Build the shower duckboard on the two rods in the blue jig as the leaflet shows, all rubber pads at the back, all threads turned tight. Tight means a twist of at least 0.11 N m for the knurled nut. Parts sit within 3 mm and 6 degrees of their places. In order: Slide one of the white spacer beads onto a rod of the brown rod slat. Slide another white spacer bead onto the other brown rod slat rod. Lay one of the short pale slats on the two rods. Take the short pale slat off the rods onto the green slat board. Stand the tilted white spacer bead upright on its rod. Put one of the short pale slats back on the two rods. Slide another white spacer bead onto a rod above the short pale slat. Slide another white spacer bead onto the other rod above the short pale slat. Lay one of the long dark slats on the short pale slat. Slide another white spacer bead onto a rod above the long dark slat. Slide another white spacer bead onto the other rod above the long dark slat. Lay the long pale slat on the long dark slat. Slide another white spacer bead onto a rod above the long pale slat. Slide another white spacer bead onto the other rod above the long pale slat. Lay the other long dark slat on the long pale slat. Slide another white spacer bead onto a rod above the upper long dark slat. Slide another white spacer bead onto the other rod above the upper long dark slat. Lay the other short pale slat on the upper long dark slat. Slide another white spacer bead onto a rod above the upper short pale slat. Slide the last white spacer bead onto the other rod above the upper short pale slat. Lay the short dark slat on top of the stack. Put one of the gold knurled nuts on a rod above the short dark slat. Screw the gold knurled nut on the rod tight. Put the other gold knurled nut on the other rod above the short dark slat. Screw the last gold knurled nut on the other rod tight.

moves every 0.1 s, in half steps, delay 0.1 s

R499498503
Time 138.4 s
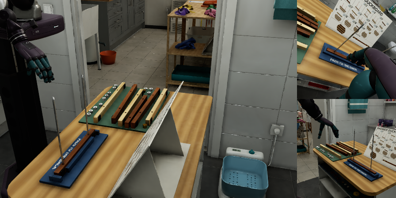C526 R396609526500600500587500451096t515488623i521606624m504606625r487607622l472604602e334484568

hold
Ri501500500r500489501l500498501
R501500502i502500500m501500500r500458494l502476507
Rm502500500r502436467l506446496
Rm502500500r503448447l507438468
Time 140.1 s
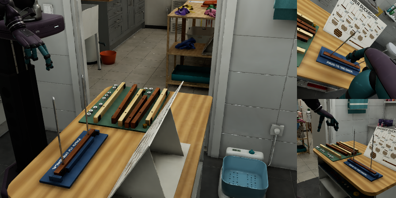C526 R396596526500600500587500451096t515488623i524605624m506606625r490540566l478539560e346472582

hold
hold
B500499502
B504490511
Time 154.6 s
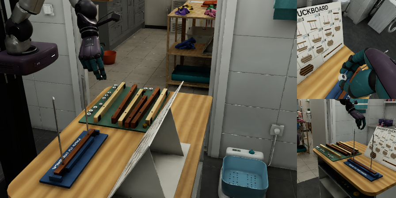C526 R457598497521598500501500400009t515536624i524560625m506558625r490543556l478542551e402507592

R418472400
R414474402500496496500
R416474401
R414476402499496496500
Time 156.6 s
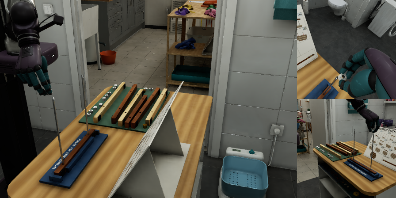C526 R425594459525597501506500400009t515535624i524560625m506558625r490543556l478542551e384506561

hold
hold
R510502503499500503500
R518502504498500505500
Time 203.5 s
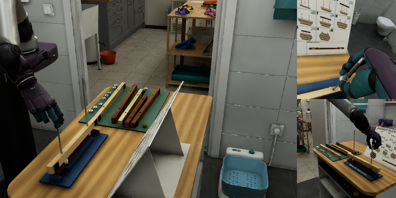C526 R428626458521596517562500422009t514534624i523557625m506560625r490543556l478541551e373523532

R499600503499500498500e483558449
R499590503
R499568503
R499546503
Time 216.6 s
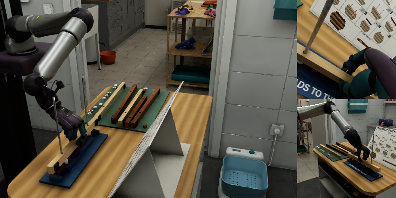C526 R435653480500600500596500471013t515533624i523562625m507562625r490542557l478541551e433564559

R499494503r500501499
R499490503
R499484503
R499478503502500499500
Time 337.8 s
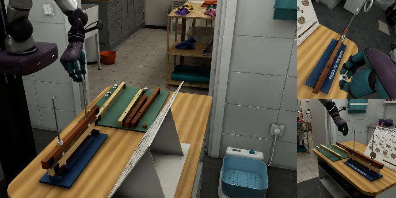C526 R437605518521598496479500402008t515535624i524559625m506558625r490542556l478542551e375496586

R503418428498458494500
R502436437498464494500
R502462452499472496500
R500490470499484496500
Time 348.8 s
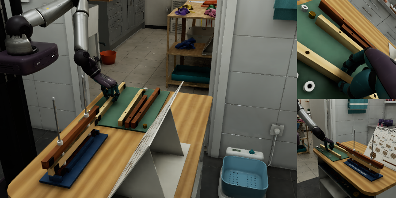C526 R455664588505600499597495476015t515532624i524562625m506562625r490540566l479539559e414556656

Rt501515495r500500497
Rt501516495i499491498m500491497r500500497l501500497
Ri499491497r500500497
Rr500500497l501501498
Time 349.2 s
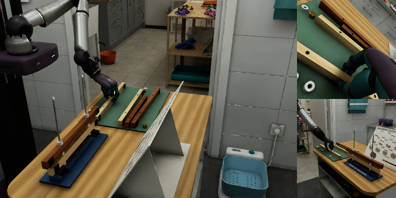C526 R455664588505600499597495476013t515533624i524561626m506561625r490540562l479539555e414556656

R497500499500502500500r500500497l500500498
hold
Rr500501497l500500498
R497496499
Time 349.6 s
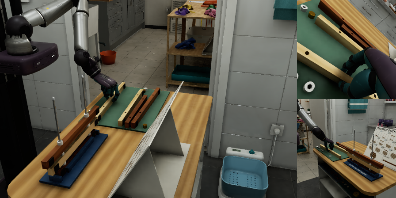C526 R455664588505600498597495475013t515532624i523560625m507560625r490540559l479539553e414556656

R497486499
R497470499r500501499l500501499e491464493
R497442499e480434486
R497418493e470408477
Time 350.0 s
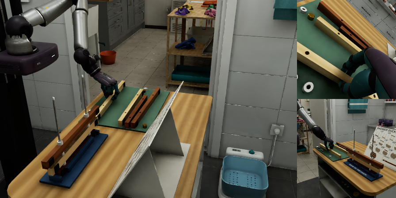C526 R455658588505600498597495475013t515532624i523560625m507560625r490541557l479541552e412550655

R490406474r499501499l500501499e471398462
R482404451e477398444
R472410425e491408429
R468416409e498420420
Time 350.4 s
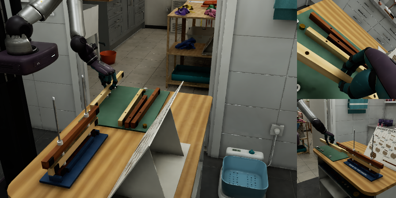C526 R452641578505600498597495475013t515532624i523560625m507560625r490542556l478541551e408532646

R465420400e500428415
R462420397500502500500e493432413
R462420397
R462422397
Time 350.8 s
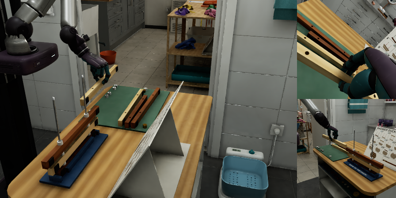C526 R447628562505600498597495474013t515532624i523560625m507560625r490542556l478541551e407520631

R464422396
R464422396
R464420396500502500500e488472438
R464422396e495480442
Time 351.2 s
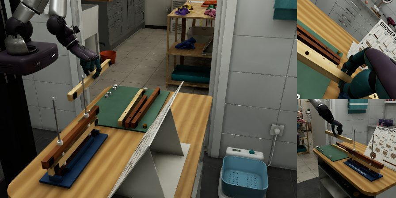C526 R440613541505600498596495474013t515532624i523560625m507560625r490542556l478541551e404511617

R465424396e503488439
R470428392e509492433
R475432386500502500500e517500425
R482438383e523508419
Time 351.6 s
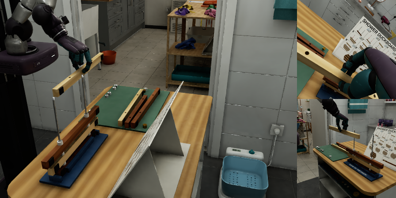C526 R435601524505600498596495473013t515532624i523560625m507560625r490542556l478541551e406510606

R488444381e527516413
R493448377e529524406
R498454375500502500500e527530400
R501460376e524534399
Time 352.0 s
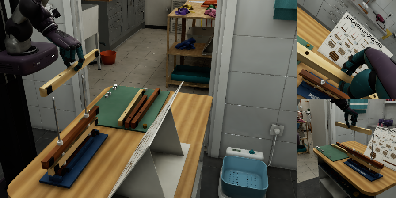C526 R434592501504600499596495473013t515532624i523560625m507560625r490542556l478541551e411514589

R504472385499502498500e519536403
R504484401e514536412
R502500431i499493498r500501499
R499512462
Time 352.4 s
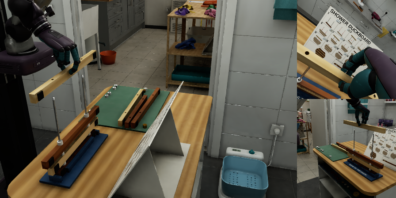C526 R435589482505600499596495472013t515532624i523560625m507560625r490542556l478541551e414520573

R500514487
hold
hold
R498498501
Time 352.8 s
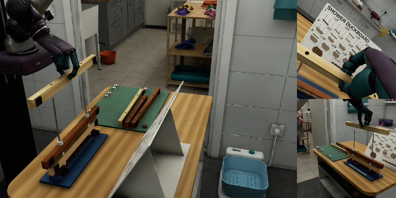C526 R435591481505600498596495472013t515532624i524560625m507560625r490543556l478541551e414521571

R498498501
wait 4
R499498503
R500498504
hold
hold
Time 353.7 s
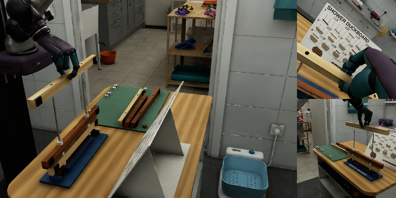C526 R436591481505600498596495472013t515532624i524560625m507560625r490543556l478541551e415521571

hold
R496504500
R496510500
R496514500
R496514501
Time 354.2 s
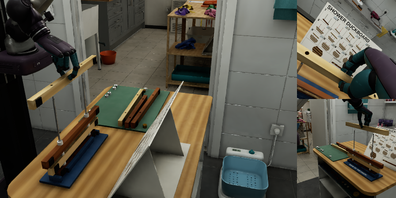C526 R435592481505600498596495472013t515532624i524560625m507560625r490543556l478541551e415522570

R496514501
R496514501
R498514501
R498512501
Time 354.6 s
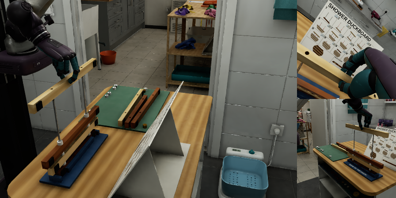C526 R435595481505600498596495472013t515532624i524560625m507560626r490543556l478541551e415522570

R498508501
hold
hold
hold
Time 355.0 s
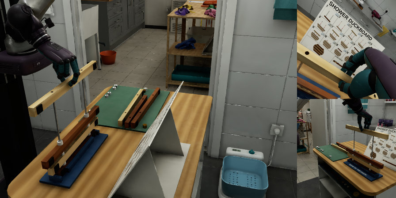C526 R435597480505600498596495472013t515532624i524560625m507560625r490543556l478541551e415523569

R499508503
R499522503
R499544503e514520491
R498562501e518528485
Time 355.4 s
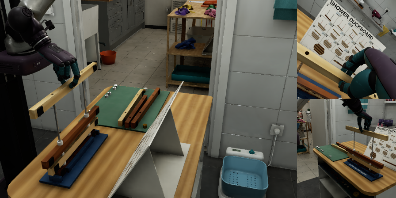C526 R435600481505600498596494472013t515532624i524560625m507560625r490543556l478541551e416524569

R496578501e520534480
R496584501e519534476
R496584501e519536476
R499584503e518540474
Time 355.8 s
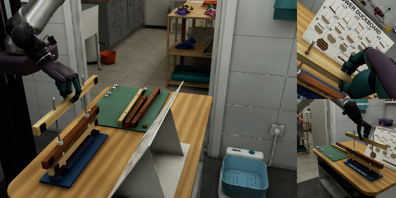C526 R435616481505600499596495472013t515532624i524560625m507560626r490543556l478541551e420530565

R498582501e516540475
R498578501e514540475
R498560501
R499542503
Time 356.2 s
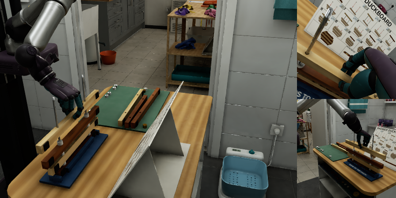C526 R435631480505600498596495472013t515532624i524560625m507560626r490543556l478541551e422537560

R499520503
hold
hold
hold
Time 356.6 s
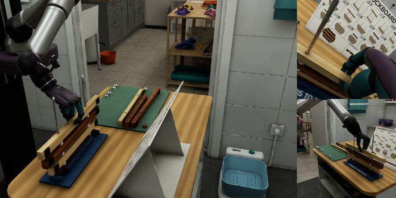C526 R435633481505600498596495472013t515532624i524560625m507560626r490543556l478541551e423539559

Rt500508498i500496499m499496498
Rt501500500i500499500m500499500
Rt500498500i500502500m500502500
Rt500496500i500504500m500504500
Rt500495500i500507500m500507500r500499502l500499501
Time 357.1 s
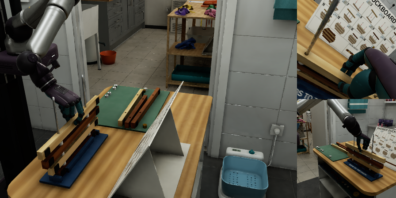C526 R435633481505600498596495472018t515530624i524562626m506562626r490543556l478541551e423538559

Rt500495500m500506500r500498506l501497503
Rt500498500i500503500m500503500r500499504l501498505
Rr500499503
R498492501r500499505
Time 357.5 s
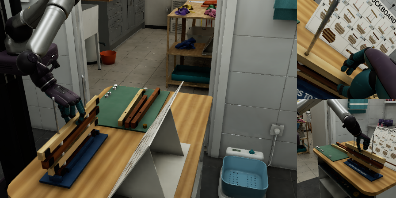C526 R435633481505600498596495472027t515526624i524568626m506568626r490541560l479539555e423538559

R498480501l500501503
R495462508500502500500r500500504l500500503
R490448519500506500500r500500502
R480452544502512499500e495458549
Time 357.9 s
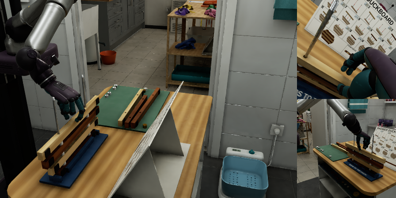C526 R434626482505600498595494470027t515526624i524568626m506568626r490540566l478539558e422535562

R467472572502520499500l500500501e497454567
R455494598504526500500e496454581
R448506613504530500500e490450589
R448512619506532500500e485454593
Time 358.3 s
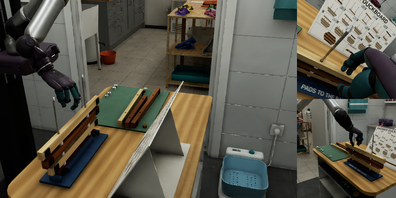C526 R428624497505600499590495457027t515526624i524568626m506568626r490540566l478539559e420526576

R452516623506534500500e482456596
R463524625506536500500e484466600
R477534626506538500500
R493544624506538500500
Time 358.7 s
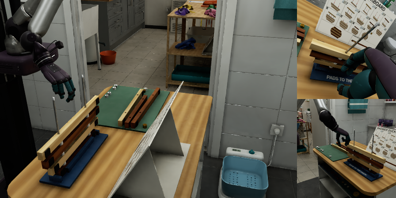C526 R421629523507600502576496435027t515526624i524568626m506568626r490540566l478539559e417519594

R508552619506536500500
R523560613504536500500
R533564607504534500500
R539568605504534499500e510566641
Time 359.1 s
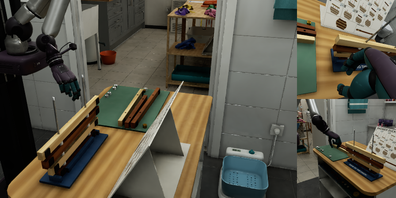C526 R426640543507600503559498419027t515526624i524568626m506568626r490540566l478539559e418523615

R542568602506534498500e498584656
R541572594505532496500e490600657
R536574580503526497500e483606639
R523566557501520497500e484598606
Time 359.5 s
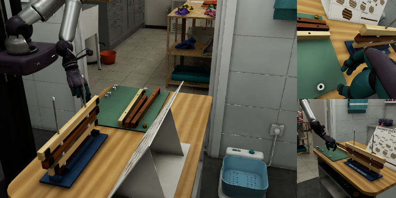C526 R432652559509599504544500410027t515526624i524568626m506568626r490540566l478539559e417540642

R514552531e490584570
R504534511e496562542
R501518502e498540524
R500506500e499520513
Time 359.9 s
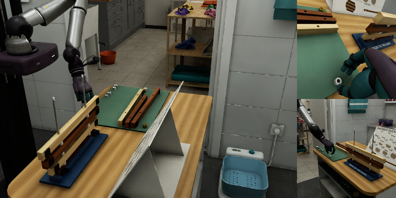C526 R434660563510599504540499408027t515526624i524568626m506568626r490540566l478539559e416553652

Re498508507
R498500501
hold
hold
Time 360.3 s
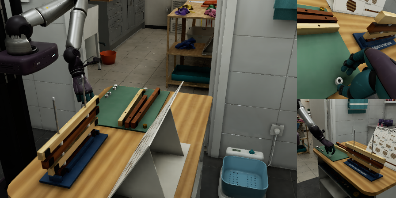C526 R434660563510599504540500408027t515526624i524568626m506568626r490540566l478539559e416554653

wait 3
R499500496
hold
hold
R497498497
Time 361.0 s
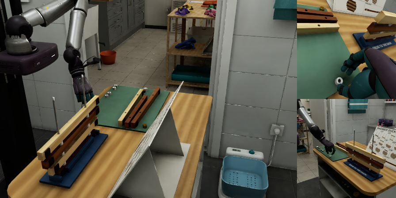C526 R434660563510599504540500408027t515526624i524568626m506568626r490540566l478539559e416554653

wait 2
R497506499
R497514499500502500500e500528511
R497524499e499548520
R497530499502502499500e498562524
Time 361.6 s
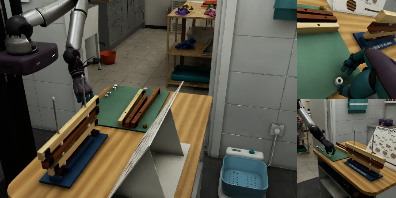C526 R434662563510599504540500408027t515526624i524568626m506568626r490540566l478539559e416558655

R496528500e497560520
R497522499e497550514
R497512497e497530510
Re500510504
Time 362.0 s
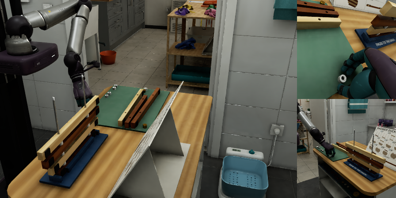C526 R434667563510599505539500408027t515526624i524568626m506568626r490540566l478539559e416568658

hold
Rt500505500i500494500m500495500
hold
Rt500505500i500494500m500494500
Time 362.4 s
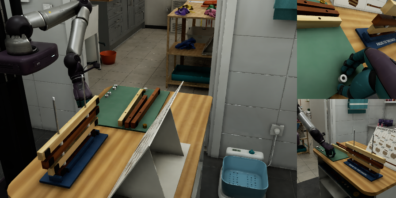C526 R434667562511599504539500408022t515528624i524565626m506566626r490540566l478539559e416568658

Rt500504500i500494500m500494500
Rt500504500i500494500m500494500
Rt500504500m500494500
Rt500503499i499497499m500498499
